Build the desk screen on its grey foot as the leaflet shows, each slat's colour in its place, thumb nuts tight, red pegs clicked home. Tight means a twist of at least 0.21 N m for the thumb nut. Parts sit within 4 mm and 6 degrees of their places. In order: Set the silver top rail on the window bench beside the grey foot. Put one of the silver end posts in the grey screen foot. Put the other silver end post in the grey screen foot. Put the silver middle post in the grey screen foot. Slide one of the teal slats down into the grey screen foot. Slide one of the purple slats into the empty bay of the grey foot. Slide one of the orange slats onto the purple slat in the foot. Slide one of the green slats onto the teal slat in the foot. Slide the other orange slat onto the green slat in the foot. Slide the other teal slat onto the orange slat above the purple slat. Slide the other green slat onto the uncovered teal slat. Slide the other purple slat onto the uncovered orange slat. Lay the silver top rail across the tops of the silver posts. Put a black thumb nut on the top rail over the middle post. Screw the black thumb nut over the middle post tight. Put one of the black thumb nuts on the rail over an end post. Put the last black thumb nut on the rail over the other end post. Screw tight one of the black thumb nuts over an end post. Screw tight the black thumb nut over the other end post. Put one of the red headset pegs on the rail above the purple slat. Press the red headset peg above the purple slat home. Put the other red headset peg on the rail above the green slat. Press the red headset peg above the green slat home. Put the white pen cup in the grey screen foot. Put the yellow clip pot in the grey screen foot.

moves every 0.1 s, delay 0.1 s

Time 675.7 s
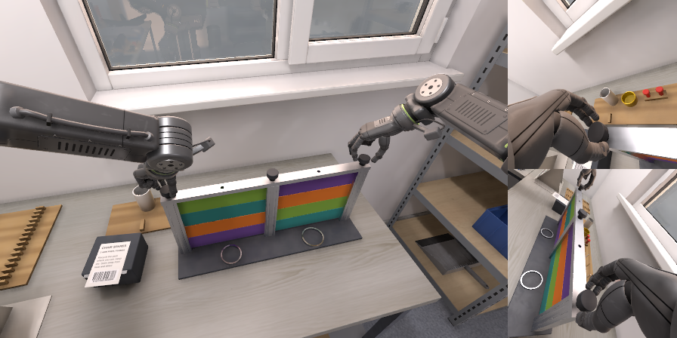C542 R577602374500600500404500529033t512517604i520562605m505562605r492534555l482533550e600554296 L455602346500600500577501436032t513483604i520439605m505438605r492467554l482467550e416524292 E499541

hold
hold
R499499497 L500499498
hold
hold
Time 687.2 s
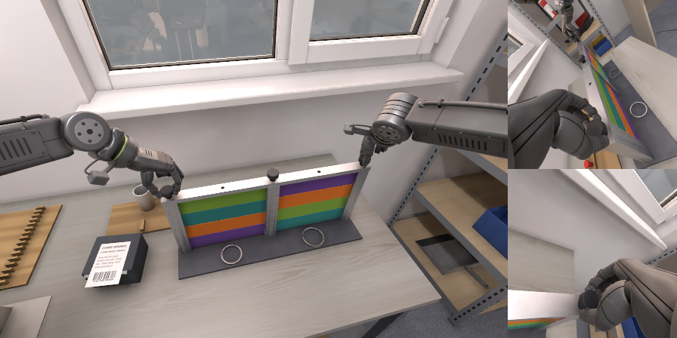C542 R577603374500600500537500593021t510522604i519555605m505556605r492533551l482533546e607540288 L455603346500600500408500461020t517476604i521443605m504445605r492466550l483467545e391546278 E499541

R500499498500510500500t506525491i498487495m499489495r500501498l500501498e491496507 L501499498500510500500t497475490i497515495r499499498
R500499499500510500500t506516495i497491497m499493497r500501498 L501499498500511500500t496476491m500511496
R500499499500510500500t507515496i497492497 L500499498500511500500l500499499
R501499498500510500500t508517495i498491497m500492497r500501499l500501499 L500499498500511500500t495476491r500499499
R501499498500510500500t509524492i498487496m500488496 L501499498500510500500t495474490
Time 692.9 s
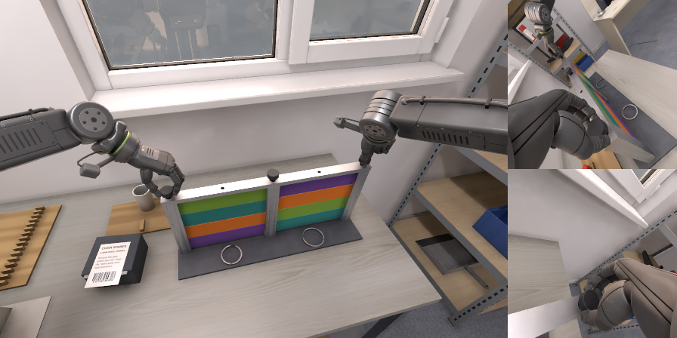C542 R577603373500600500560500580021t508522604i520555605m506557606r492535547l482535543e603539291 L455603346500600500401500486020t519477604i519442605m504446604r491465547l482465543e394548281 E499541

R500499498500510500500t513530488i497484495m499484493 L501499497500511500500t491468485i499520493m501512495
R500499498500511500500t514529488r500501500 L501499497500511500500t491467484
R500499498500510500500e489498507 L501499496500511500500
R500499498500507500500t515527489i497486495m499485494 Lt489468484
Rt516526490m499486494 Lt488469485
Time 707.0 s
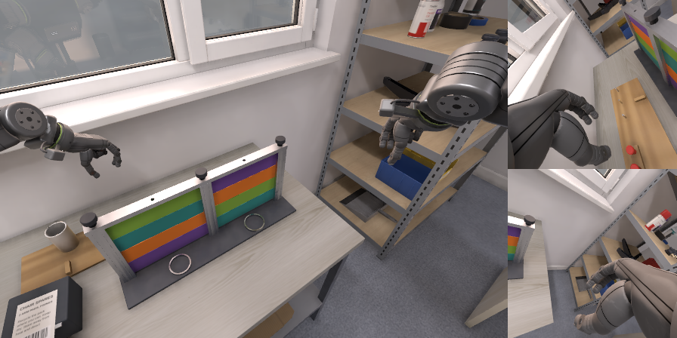C542 R571575346499600500523500597040t512513604i520566606m505566606r492534555l482533550e620532268 L410605368499600500445500417041t513487604i520434606m505434605r492466555l482467550e389549276 E499541

hold
hold
B500500500
R500502499 L501501499
R500508499e499508501 L501507499e501509502
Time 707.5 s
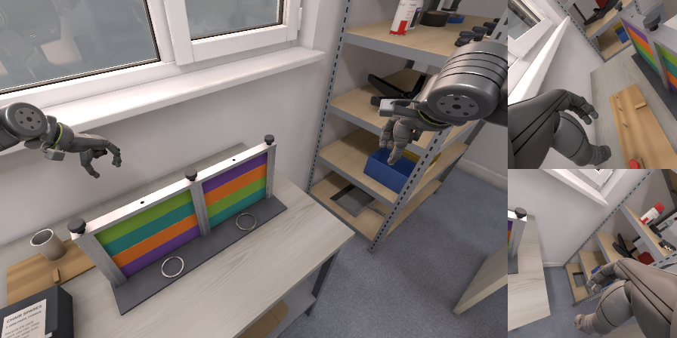C542 R571575346499600500523501597040t512513604i520566606m505566606r492534555l482533550e620532268 L410605368499600500445500417041t513487604i520434606m505434605r492466555l482467550e389549276 E499541

R500516498e499517501 L500516498e501518502
R501525499e500526501 L500526499e501527502
R501530499e500529501 L500531499e501529502
R501533499e500530502 L500532499e501530502
R500530499e500528501 L501529498e501528502
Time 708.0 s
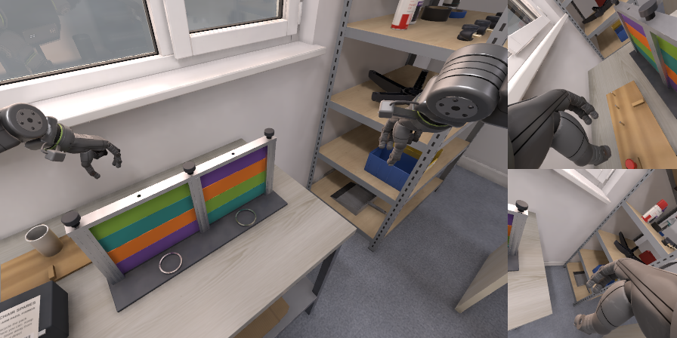C542 R571576346499600500523501597040t512513604i520566606m505566606r492534555l482533550e620532269 L410606368499600500445500417041t513487604i520434606m505434605r492466555l482467550e389550276 E499541

R500527499e499527501 L501526498e501528502
R500527498e499527501 L500526499e501528502
R500526499e499527501 L500526499e501528502
R500523499e499526501 L500524499e501527502
R500517499e499522501 L501517499e501522501
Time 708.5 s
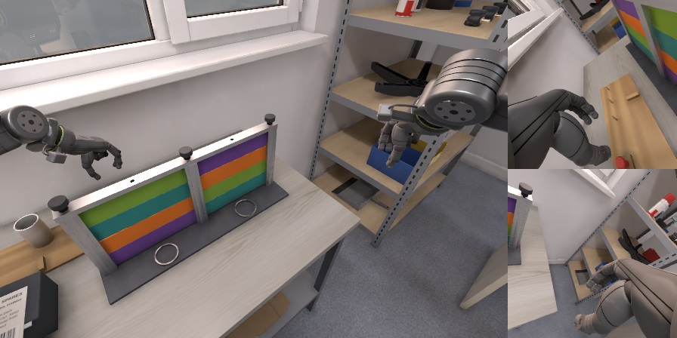C542 R571577346499600500523500597040t512513604i520566606m505566606r492534555l482533550e620532269 L410607368499600500445500417041t513487604i520434606m505434605r492466555l482467550e389550276 E499541

hold
hold
hold
hold
R501500499
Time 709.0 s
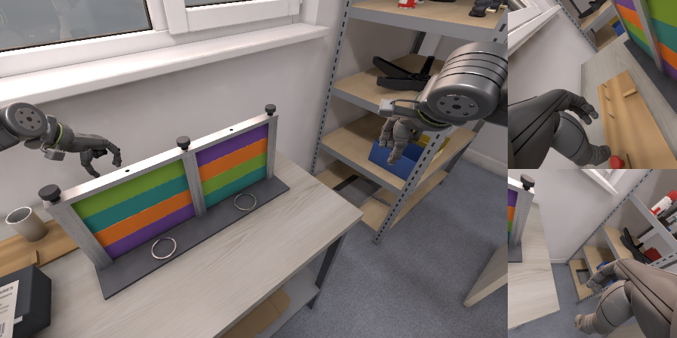C542 R571575346499600500523500597040t512513604i520566606m505566606r492534555l482533550e620532269 L410605368499600500445500417041t513487604i520434606m505434605r492466555l482467550e389549276 E499541

hold
hold
E514500
E540500
E567500
E580500
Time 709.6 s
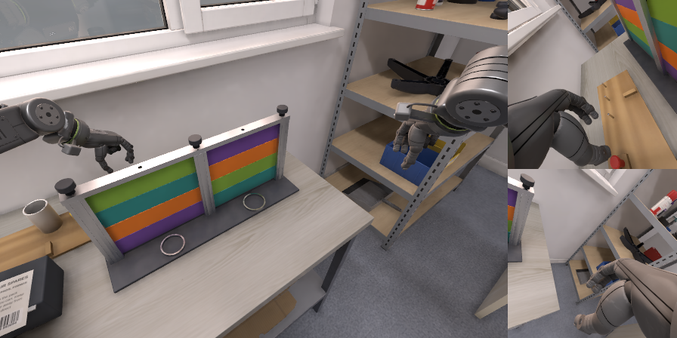C542 R580575340499600500531500595040t512513604i520566606m505566606r492534555l482533550e623532259 L422605375499600500438500421041t513487604i520434606m505434605r492466555l482467550e393549285 E504541

E569500
hold
hold
hold
hold
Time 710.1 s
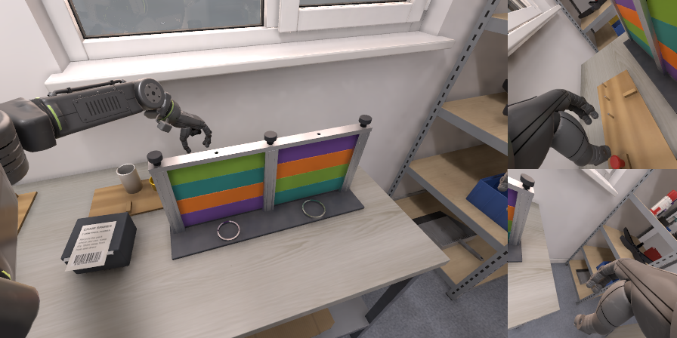C542 R608575315499600500556500583040t512513604i520566606m505566606r492534555l482533550e627532225 L465605392500600501419500441041t513487604i520434606m505434605r492466555l482467550e413549313 E519541

hold
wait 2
L496505502500497500500t499495500i500504500m500504500
L491511505500494500500t500490499i499505499m500505499l500500499
L484521510500490500500t500498500i500502500m500502500l501500500
L480528513500487500500t500494499i500504499m500504499
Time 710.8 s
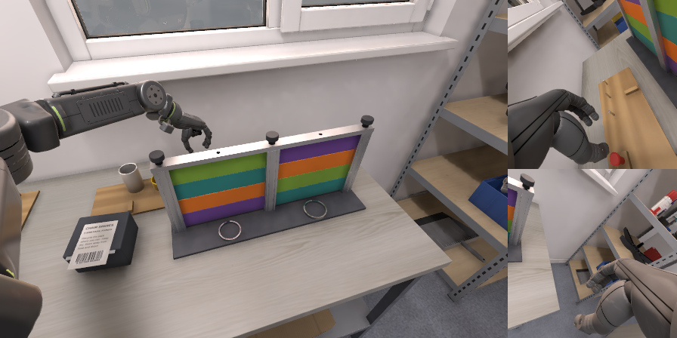C542 R608575314499600500556500583040t512513604i520566606m505566606r492534555l482533550e627532225 L464608393500600500421500438031t513482604i520438605m505438605r492466555l482467550e413550314 E520541

L481534513500487500500t501482495i499511498m500510497r500500498l500500498
L486536510500490500500t500496500i500502500m500502500r500501500l500500499
L493531505500494500500t500505501i500497501m500498501l500500501
L497523501m500494502l500500501
L499513499r500500501l500500501
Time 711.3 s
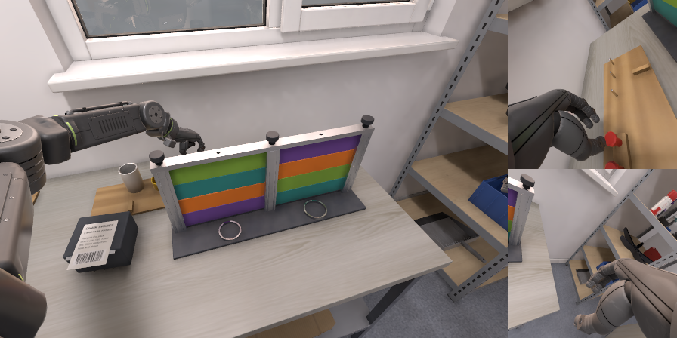C542 R608575314499600500556500583040t512513604i520566606m505566606r492534555l482533550e627532225 L458621397500600500431500428024t513478604i520441605m505441605r492467555l482467550e415556315 E520541

hold
L500501499
hold
hold
L500505499
L500511499
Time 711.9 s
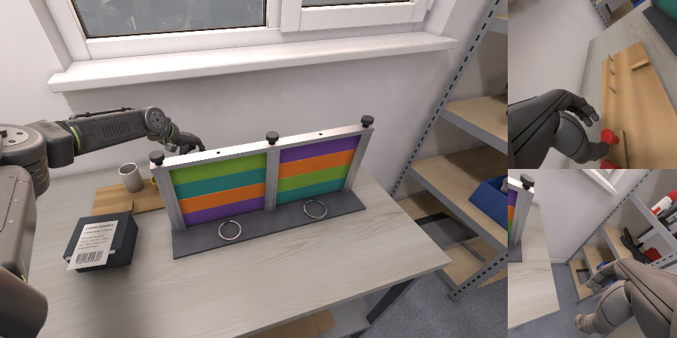C542 R608575314499600500556500583040t512513604i520566606m505566606r492534555l482533550e627532225 L458624398500600500431500427031t513482604i520439605m505439605r492467555l482467550e416558316 E520541

L500515499
L500515498
hold
L500505498
L500500499e503499502
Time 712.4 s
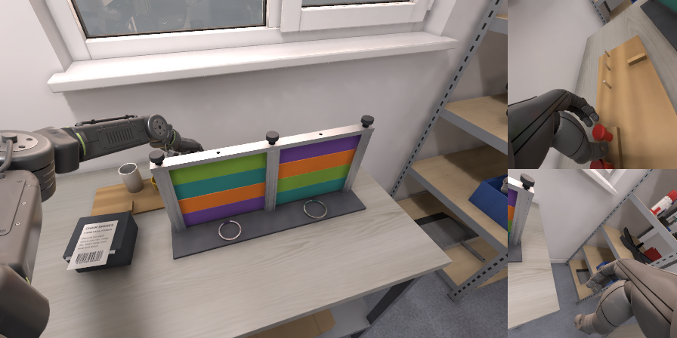C542 R608575314499600500556501583040t512513604i520566606m505566606r492534555l482533550e627532225 L458629397500600500431500427031t513482604i520439605m505439605r492467555l482467550e416560316 E520541

Le503498502
hold
hold
hold
L500500499t500496500i500506500m500505500
hold
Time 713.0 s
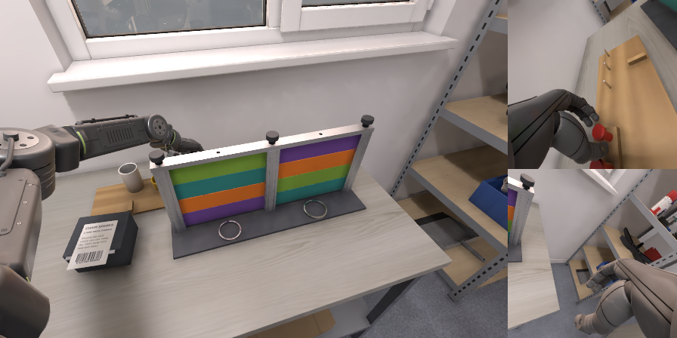C542 R608575314499600500556500583040t512513604i520566606m505566606r492534555l482533550e627532225 L458629397500600500431500427031t513482604i520439605m505439605r492467555l482467550e417560316 E520541

Lt500496500i500506500m500505500
Lt500496500i500506500m500505500
Li500506500m500505500
Lt500497500i500506500m500505500
Lt500501500i500501499m500505500
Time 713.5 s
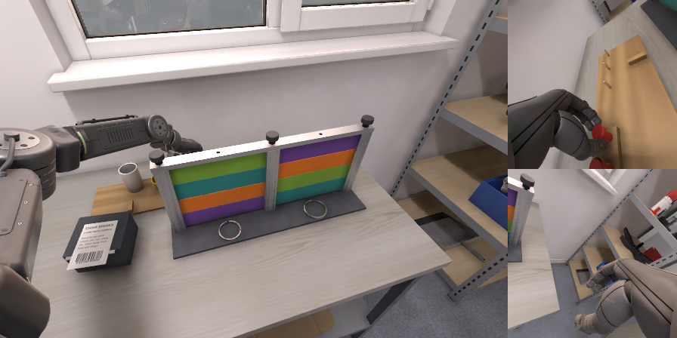C542 R608575314499600500556500583040t512513604i520566606m505566606r492534555l482533550e627532225 L458629398500600500431500427018t513478604i520447606m505447605r492467555l482467550e417560316 E520541

Li500500499m500505500
Lt500496499i500504499m500501499
Lt501490498i499506499m500501499r500500498l500500498
Lt500493499i499505499m500500499
Li499504499r500500497
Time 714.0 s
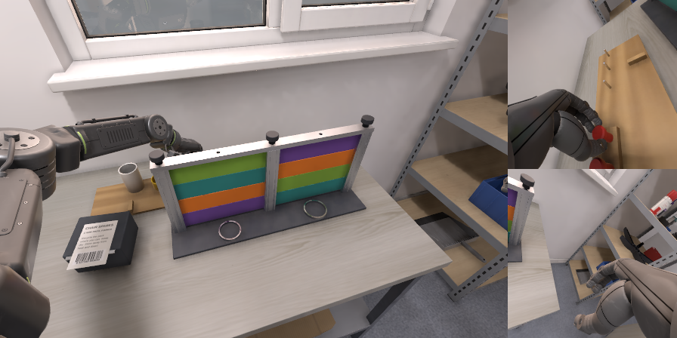C542 R608575314499600500556500583040t512513604i520566606m505566606r492534555l482533550e627532225 L458629398500600500431500427016t513478604i520449606m505449605r492467555l482467549e417560316 E520541

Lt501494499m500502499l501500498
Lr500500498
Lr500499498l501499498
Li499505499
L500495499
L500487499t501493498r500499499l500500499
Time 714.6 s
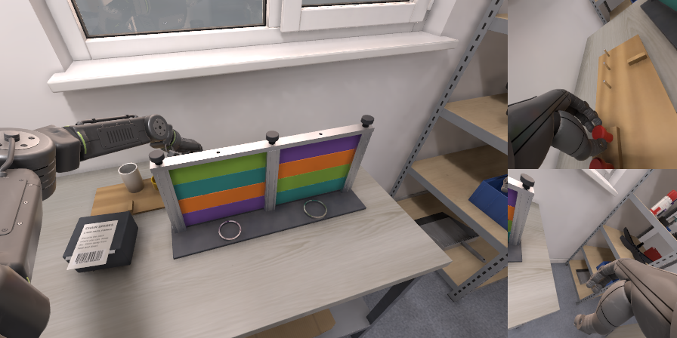C542 R608575314499600500556500583040t512513604i520566606m505566606r492534555l482533550e627532225 L458629398500600500431500427017t512478604i520449606m505449605r492466551l483466546e417560316 E520541

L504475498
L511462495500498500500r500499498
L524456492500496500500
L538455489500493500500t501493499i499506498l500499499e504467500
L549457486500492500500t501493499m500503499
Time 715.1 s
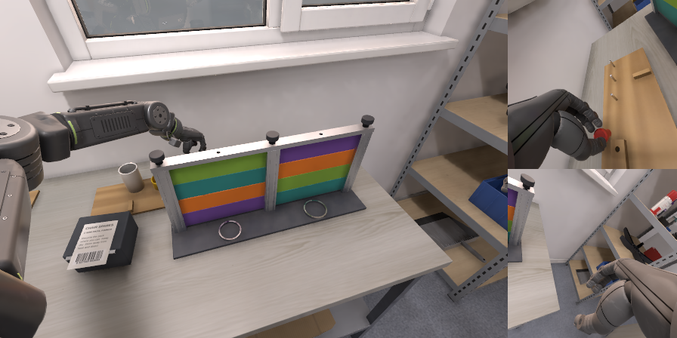C542 R608575314499600500556500583040t512513604i520566606m505566606r492534555l482533550e627532225 L462617396500600500433500426010t513474603i519452605m505450605r492465549l482466545e415554315 E520541

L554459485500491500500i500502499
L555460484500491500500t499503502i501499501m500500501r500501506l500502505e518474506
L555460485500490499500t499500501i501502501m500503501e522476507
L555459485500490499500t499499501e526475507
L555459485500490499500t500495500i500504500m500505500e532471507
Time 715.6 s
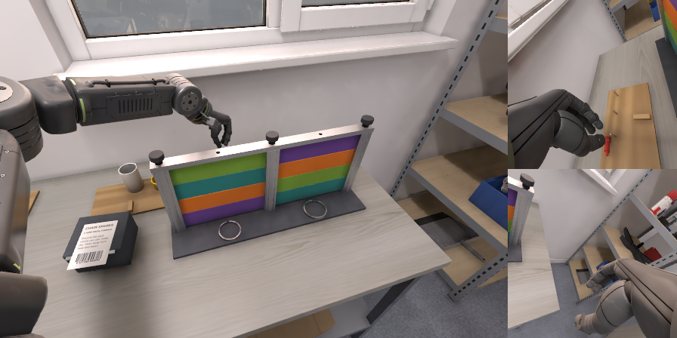C542 R608575314499600500556501583040t512513604i520566606m505566606r492534555l482533550e627532225 L484600390500600500444500417006t513472604i520455605m505452605r492466554l482467549e421541317 E520541

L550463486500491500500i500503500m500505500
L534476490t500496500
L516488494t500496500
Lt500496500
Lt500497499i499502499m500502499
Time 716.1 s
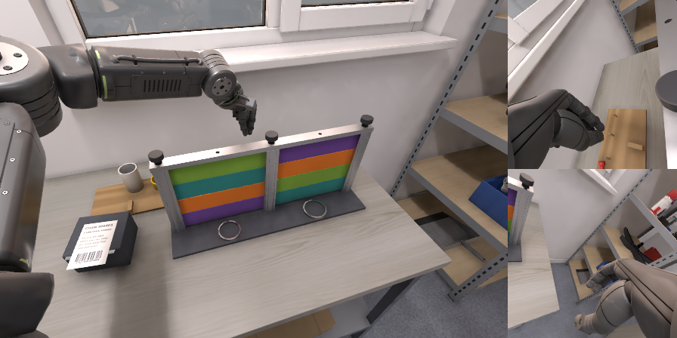C542 R608575314499600500556501583040t512513604i520566606m505566606r492534555l482533550e627532225 L500589386499600500452500412000t513466605i520458606m505458605r492466555l482468550e430532319 E520541

Lt500493497i499505498m500504498r500500498l500499498
Lt500496499i499503499m500503499l501500498
R499499498 L499499499m500502499
R497499491 L492501500500498498500t500503500i500496501m500495500l501500500
R493499483 L482503501500495496500t500513500i502486501m501484500r500500501l500500501
R490499472 L469506503500491493500t500520500i502479500m500481500r500500502
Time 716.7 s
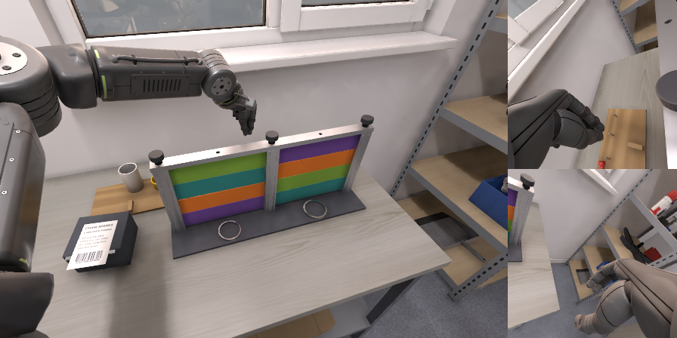C542 R608575314499600500556501583040t512513604i520566606m505566606r492534555l482533550e627532224 L499589386500600500452500412000t513466605i520458605m506458605r492466553l483467548e430532319 E520541

R487499465 L458508504499488491500t500519500i501480499m500481500l500500502e467518490
R488500467e503505478 L447511506499485489500i499487499m499488500
R490500473e501500482 L440513507499482488500
R494500484e499496490 L436515509499481487500
L436515508498481487500i499499500
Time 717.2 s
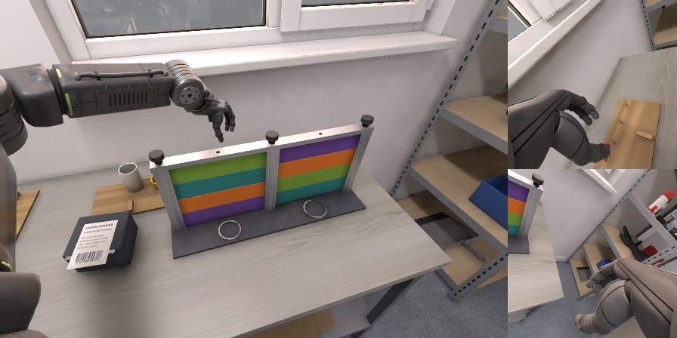C542 R604575302499600501556500583040t512513604i520566606m505566606r492534555l482533550e629535216 L483593389513599500468504405039t513486604i521435605m505435605r492466555l482467550e416538314 E520541

L436515508499481486500
L436514508499481486500
L436515507499481486500
L436514507499481487500
L436514507499481487500
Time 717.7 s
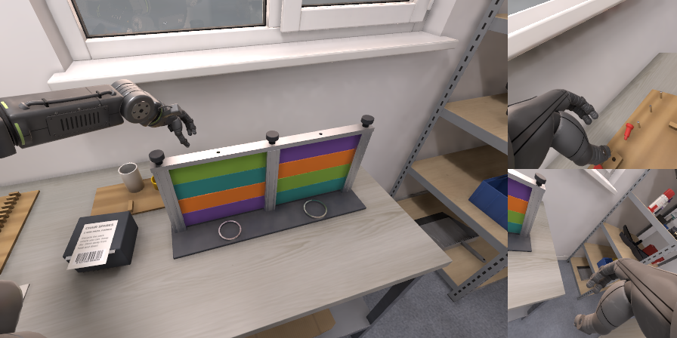C542 R603575300499600500556500583040t512513604i520566606m505566606r492534555l482533550e629534214 L457599393533594504496506400040t513487604i520435605m505434605r492466555l482467550e402547304 E520541

L438514507499481487500
L443513507499483488500
L450511506499485490500
L462508504499488492500
L473505502500491494500
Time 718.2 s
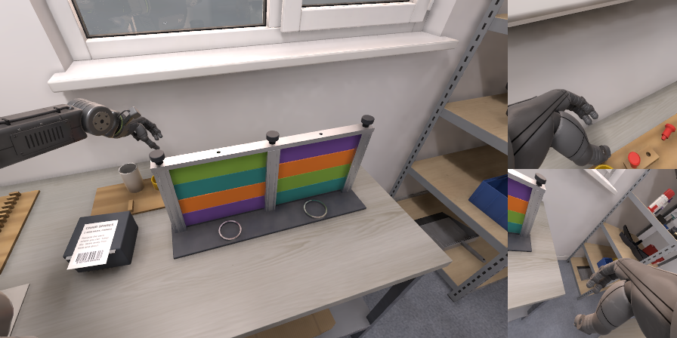C542 R603575300499600500556500583040t512513604i520566606m505566606r492534555l482533550e629534214 L432605397547587513523502403040t513487604i520435605m505434605r492466555l482467550e395553297 E520541

L485503501
L493500500
hold
hold
hold
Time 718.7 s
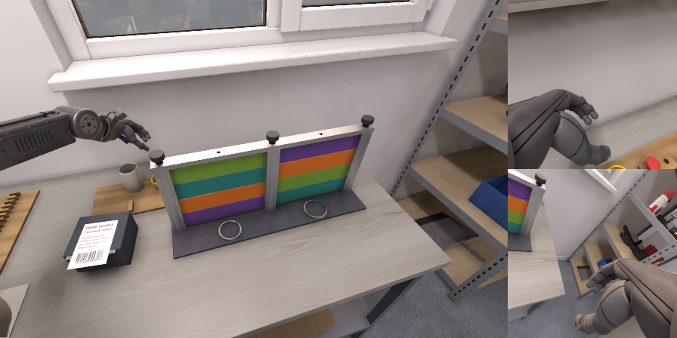C542 R603575300499600500556500583040t512513604i520566606m505566606r492534555l482533550e629534214 L425606398551585516530500405040t513487604i520435605m505434605r492466555l482467550e394554296 E520541

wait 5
B499501496
B495505484
B489510467
B484516451
B481520439
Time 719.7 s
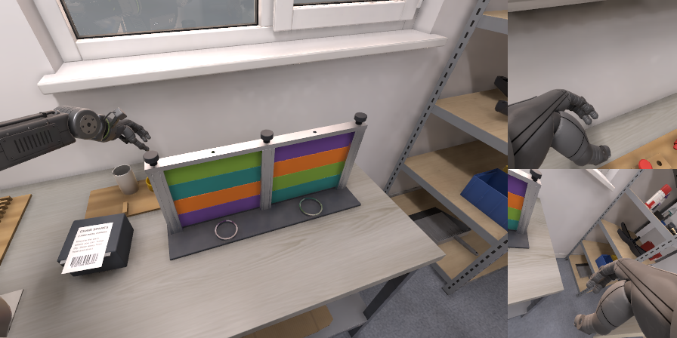C542 R603575300499600500556501583040t512513604i520566606m505566606r492534555l482533550e628534213 L425607397550585516530500405040t513487604i520435605m505434605r492466555l482467550e393554295 E520541

B479523431
B478523429
B479522432
R501500500 B481519440
B485516453
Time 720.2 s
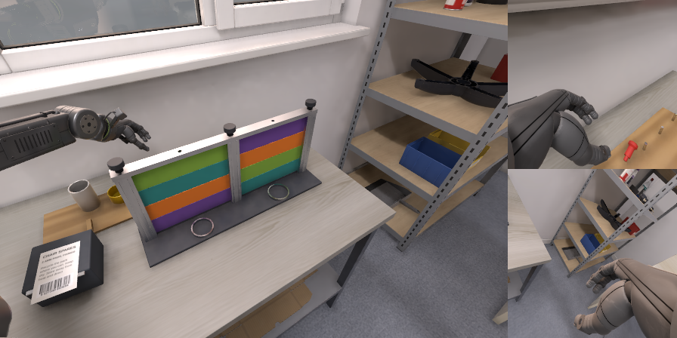C542 R603575300499600500556500583040t512513604i520566606m505566606r492534555l482533550e629534214 L425606398551585516530500405040t513487604i520435605m505434605r492466555l482467550e394554296 E520541

B490510469
B496504486
hold
hold
hold
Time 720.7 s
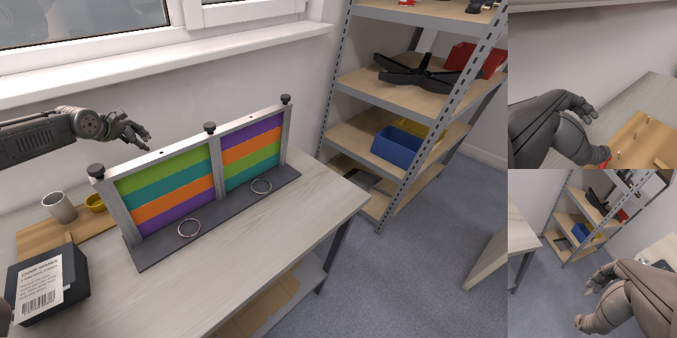C542 R604575301499600500556500583040t512513604i520566606m505566606r492534555l482533550e629534215 L425607398551585516530500405040t513487604i520435605m505434605r492466555l482467550e395554297 E520541

hold
hold
hold
hold
hold
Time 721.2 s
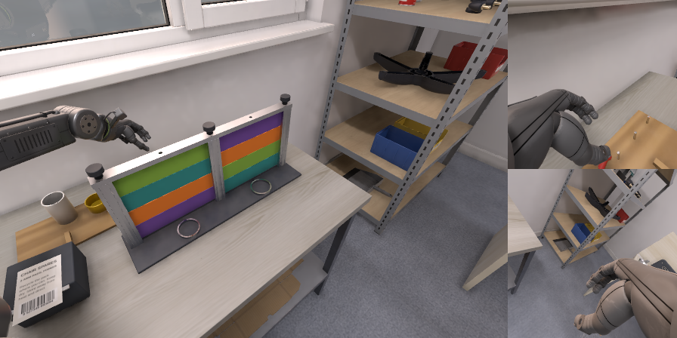C542 R603575300499600500556500583040t512513604i520566606m505566606r492534555l482533550e629534214 L425606398551585516530500405040t513487604i520435605m505434605r492466555l482467550e394554296 E520541

R500504499e500505501 L500504499e501505501
R500512498e500513501 L500512498e501513501
R500523498e500521501 L500522499e501521501
R500530499e501526501 L501529499e501526502
R500529499e500526501 L500528499e501526502
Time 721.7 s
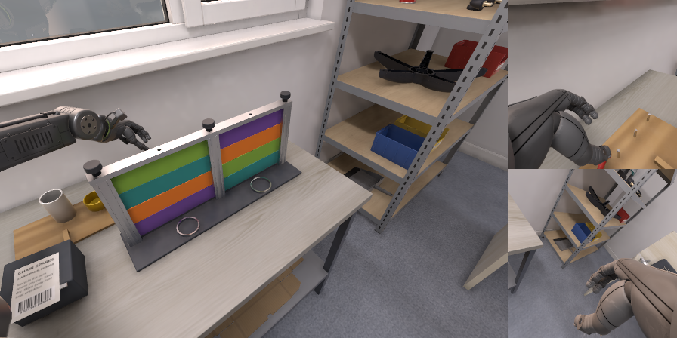C542 R603575300499600500556500583040t512513604i520566606m505566606r492534555l482533550e629534214 L425607398551585516530500405040t513487604i520435605m505434605r492466555l482467550e394554296 E520541

R501528499e500527501 L500528499e501526501
R501525499e500526500 L500525499e501526501
R500523499e500525501 L500522499e500526500
R500515499e499520501 L501514499e500521500
hold
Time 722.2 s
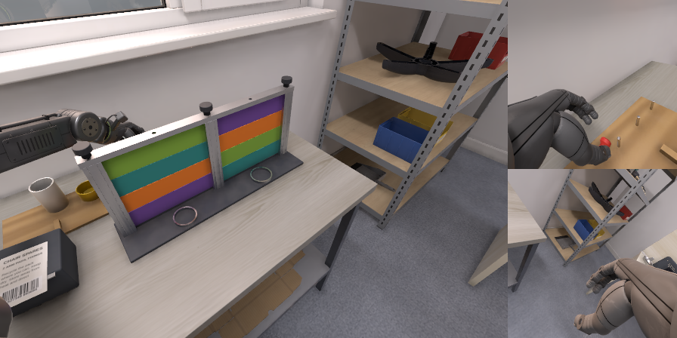C542 R603577300499600500556500583040t512513604i520566606m505566606r492534555l482533550e629535214 L425608398551585516530500405040t513487604i520435605m505434605r492466555l482467550e394554296 E520541

hold
hold
hold
hold
L498507499
L497515499
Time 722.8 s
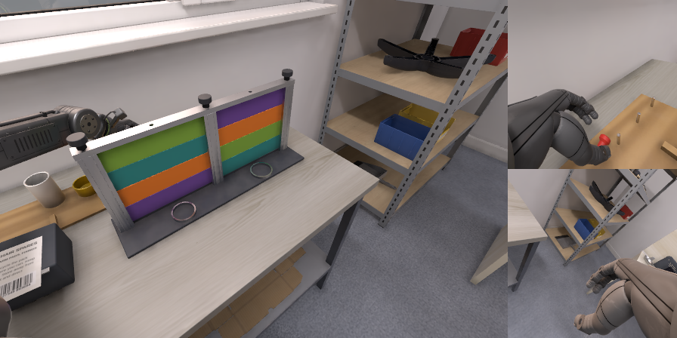C542 R603575300499600500556500583040t512513604i520566606m505566606r492534555l482533550e629534214 L425606398551585516530500405040t513487604i520435605m505434605r492466555l482467550e394554296 E520541

L497521499
L499521499
L500515499
hold
hold
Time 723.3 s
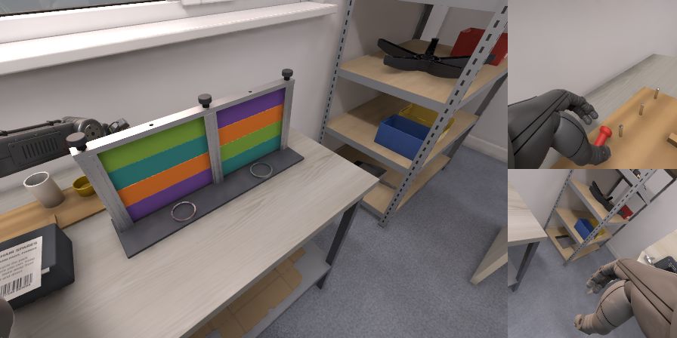C542 R603575300499600500556500583040t512513604i520566606m505566606r492534555l482533550e629534214 L425613398551585516530500405040t513487604i520435605m505434605r492466555l482467550e395556297 E520541

hold
hold
L500505499
L500511499
L500516498
L499516498
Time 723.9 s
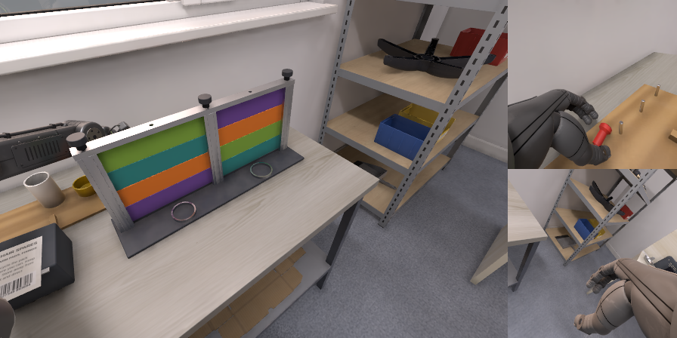C542 R603575300499600500556500583040t512513604i520566606m505566606r492534555l482533550e629534214 L424616398551585516530500405040t513487604i520435605m505434605r492466555l482467550e396556298 E520541

L500510499500500501500
hold
hold
hold
hold
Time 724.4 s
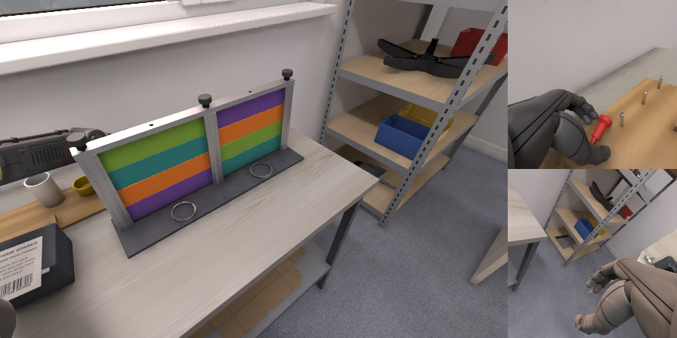C542 R603575300499600500556500583040t512513604i520566606m505566606r492534555l482533550e629534215 L424620398550585516530500405040t513487604i520435605m505434605r492466555l482467550e396557299 E520541

Lt500495500i500505500m500504500
R500500499 L501501499
Lt500495500m500504500
Lt500496500i500505500m500505500
Lt500496500
Lt500496500i500505500
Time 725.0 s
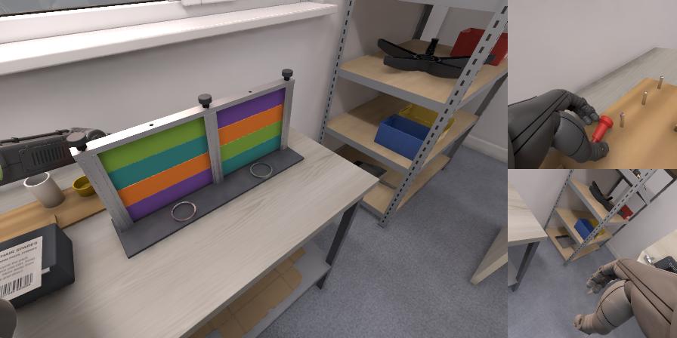C542 R603575300499600500556500583040t512513604i520566606m505566606r492534555l482533550e629534215 L424620398550585517530501405032t513482604i520440605m505436605r492466555l482467550e396557299 E520541

Lt500496500i500505500m500505500
Lt500496500i500505500
Lt500496500i500505500m500505500
Lt500496500i500505500m499505500
Lt500496500i500505500m499506500
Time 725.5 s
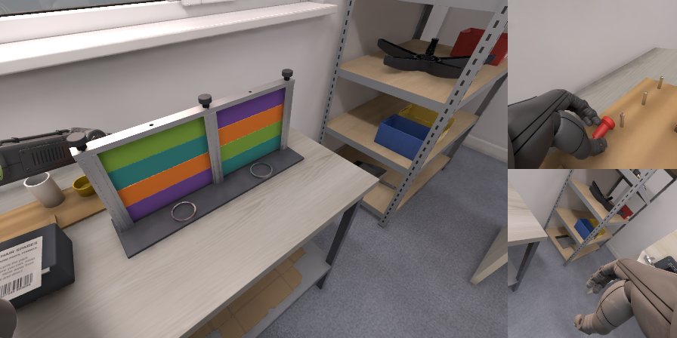C542 R603575300499600500556500583040t512513604i520566606m505566606r492534555l482533550e629534215 L424620398550585517530501405021t513476605i520447605m506438605r492466555l482467550e396557299 E520541

Lt500498500
Lt500501500i500500499
Lm500507499
Li500499500
hold
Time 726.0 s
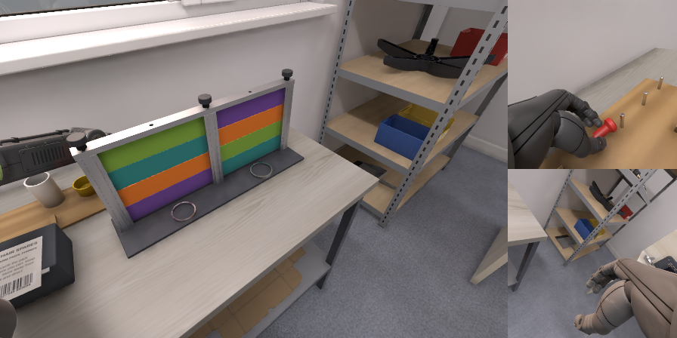C542 R603575301499600500556500583040t512513604i520566606m505566606r492534555l482533550e629534215 L424620398550585517530501405018t513476605i520450605m506440606r492466555l482467550e396557299 E520541

Li500499501m499507500
Li500499500
Lm499507499
Lm499508499
Lm499509499
